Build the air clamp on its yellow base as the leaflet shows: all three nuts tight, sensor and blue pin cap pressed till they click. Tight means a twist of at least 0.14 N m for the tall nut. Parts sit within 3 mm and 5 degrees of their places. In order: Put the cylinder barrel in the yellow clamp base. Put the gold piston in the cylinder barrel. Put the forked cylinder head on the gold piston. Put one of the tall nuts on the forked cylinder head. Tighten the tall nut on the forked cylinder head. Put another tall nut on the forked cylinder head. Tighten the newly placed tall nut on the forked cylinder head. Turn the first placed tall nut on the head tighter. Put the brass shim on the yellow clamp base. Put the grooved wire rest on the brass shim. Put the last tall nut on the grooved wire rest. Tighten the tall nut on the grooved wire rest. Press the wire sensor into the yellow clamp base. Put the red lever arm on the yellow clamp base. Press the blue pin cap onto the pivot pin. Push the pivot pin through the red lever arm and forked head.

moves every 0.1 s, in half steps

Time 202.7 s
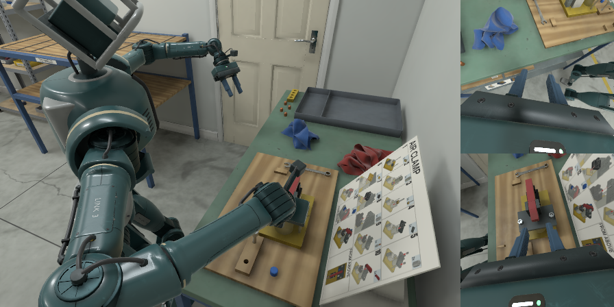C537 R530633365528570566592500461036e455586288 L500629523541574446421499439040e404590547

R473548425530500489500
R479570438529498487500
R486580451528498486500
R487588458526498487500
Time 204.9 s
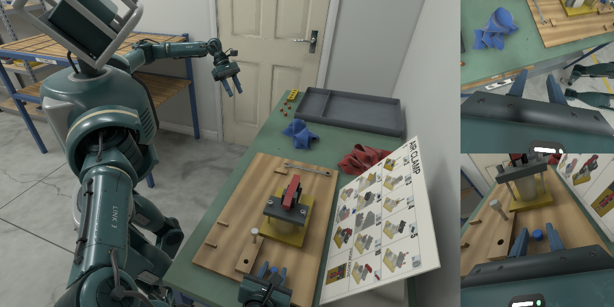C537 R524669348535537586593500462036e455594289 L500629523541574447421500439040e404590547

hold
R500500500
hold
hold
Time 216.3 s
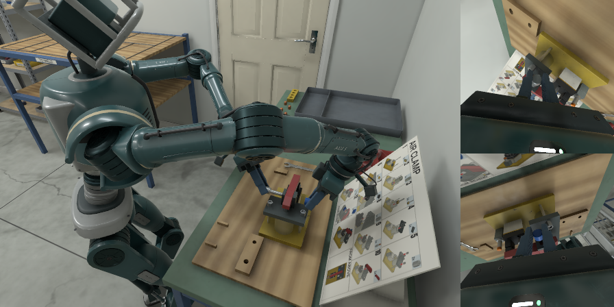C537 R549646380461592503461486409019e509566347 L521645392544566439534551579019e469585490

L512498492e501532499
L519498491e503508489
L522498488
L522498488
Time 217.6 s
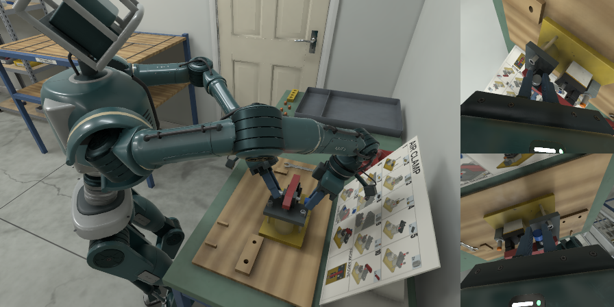C537 R549646381461592503461486409019e509566347 L530645388544566439534551579019e470589484

R481498503e493492477
R484498503e496500477
R484500506
R487500506500500500500 L500498497
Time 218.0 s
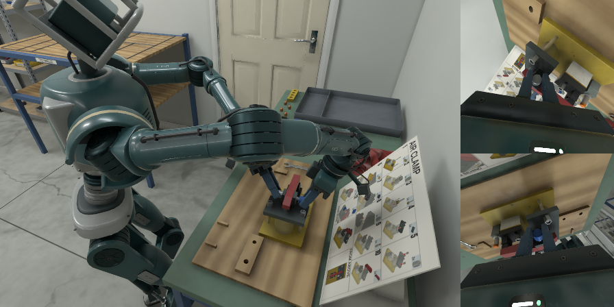C537 R545645382462592504460487409019e508565343 L530645388544566439534551579019e470589484

R488502505 L503500494
R487502504501500501500 L507500493499500499500
R487504504 L510502491
R486504505501500504500 L515502489499500496500
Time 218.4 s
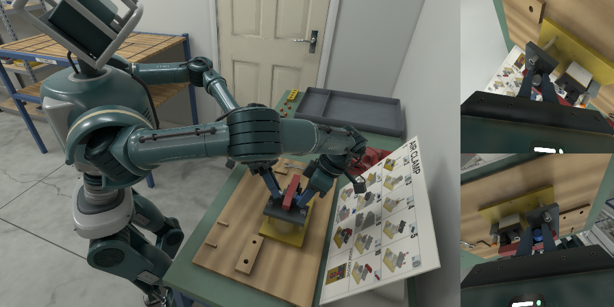C537 R544645382463593504460488409019e507564342 L530645388544566439534551579019e470589484

R486504505 L515502489
R484504506 L515502489
L516502488497500497500
hold
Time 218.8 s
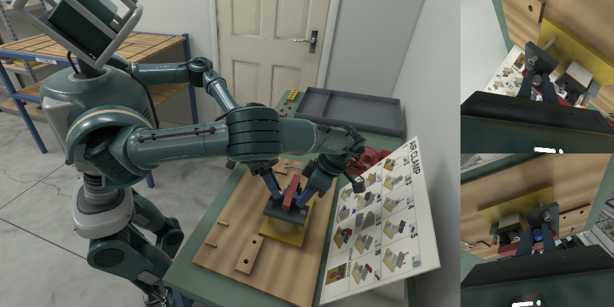C537 R544645382463593503460487409019e507564342 L530645388544566439534551579019e470589484

hold
R491502502 L506498495
R499500501500498503500 L499496499499502499500
R501500499 L497496500
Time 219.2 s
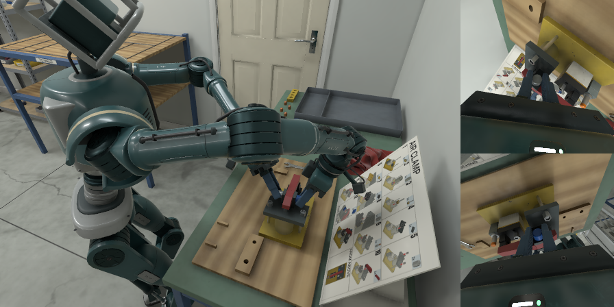C537 R544645383462592503460487409019e507564342 L530645388544566439534551579018e470589484

R504500496
hold
hold
R503502497
R501502499500500497510 L497498500500500500511
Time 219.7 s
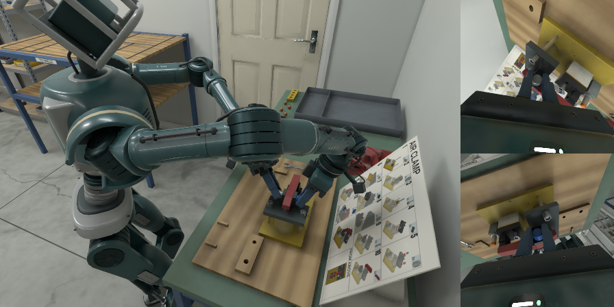C537 R544645383461592503461487409019e508565342 L530645388544566439534551579018e470589484

R500502500
R500500500500500500500
hold
hold
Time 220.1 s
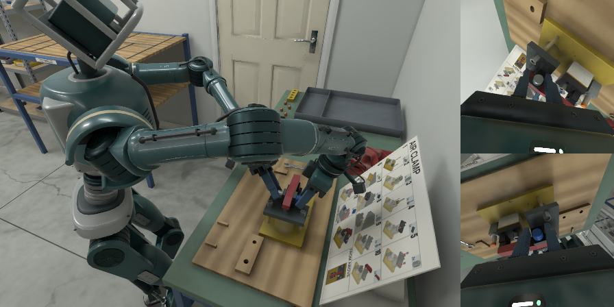C537 R544645382462592504460487409029e508564342 L530645388544566439534551579029e470589484

hold
hold
R500478503 L504482510
R501458501 L506464522
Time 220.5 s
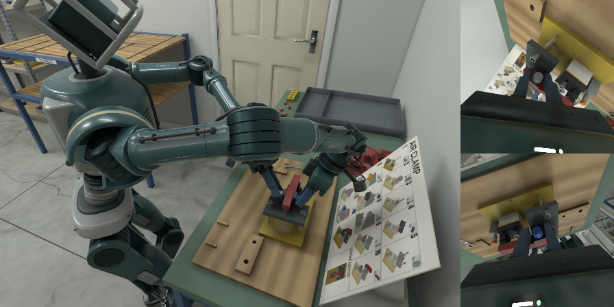C537 R544643383462592504460487409029e507564342 L531642389544566439534551579029e470588485

R502446482 L495452534
R505450455500500500516 L475454541500500500516
R505454428 L455456552
R504458412 L442456558
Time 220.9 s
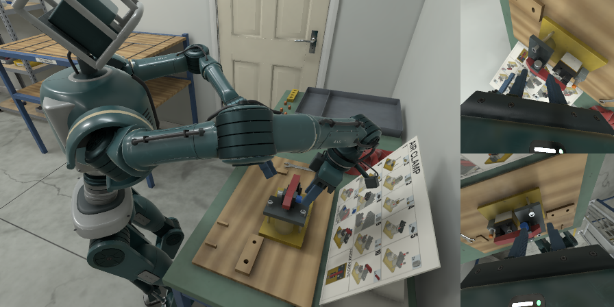C537 R545632372462592504460487409043e504560336 L524633399544565439534551579043e467582495

R503458408e473486455 L436454560
R505460410 L436456560
R504464421 L443462554
R503472435 L455470540
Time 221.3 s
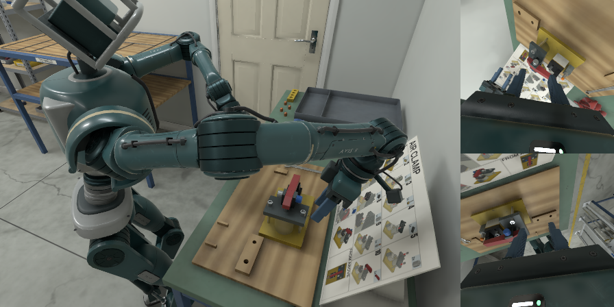C537 R545624354462592504460487409045e498558327 L511624411544565438534551579045e459575510

R502484460 L475484523
L491496508
hold
hold
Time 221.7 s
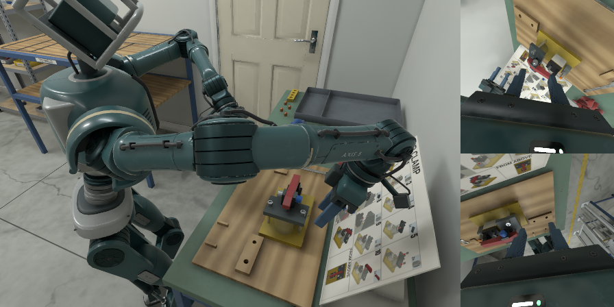C537 R546623351462592503460487409045e497558325 L509623412544565438534551579045e456573514

hold
hold
hold
hold
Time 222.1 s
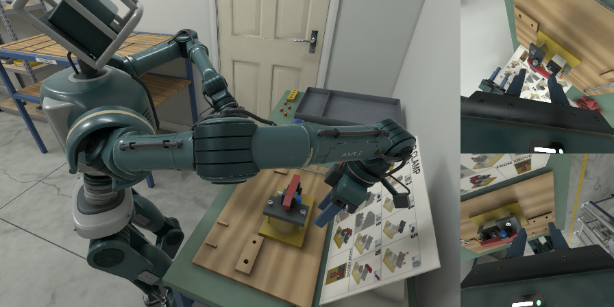C537 R546623351462592503460487409045e497558325 L509623412544565438534551579045e456573514

hold
hold
hold
hold
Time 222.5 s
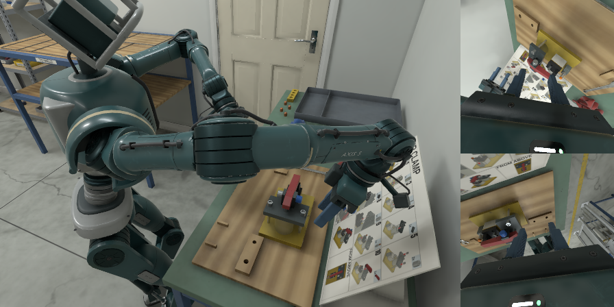C537 R546623351462592503460487409045e497558325 L509623412544565438534551579045e456573514

done
